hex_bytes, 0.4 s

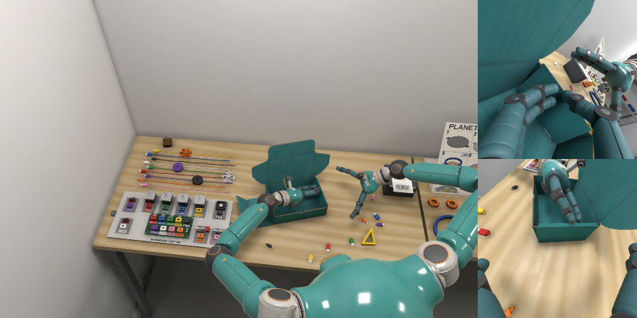R 363 1314 940, -75 66 5, -9 -18 98, 126, tips 0 -102 125, 12 102 129, -12 103 128. L 263 1334 973, 87 26 43, 48 -69 -54, 6, tips 0 15 145, 12 -7 144, -12 -9 144. Base. Camera 1406, -3 76 65, 100 3 0

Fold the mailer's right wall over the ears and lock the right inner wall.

7A989E91E8C882388F00080081D81D8007EF8108007E8811800800800800800800FFA8008248148007DD8138007DA813800800800
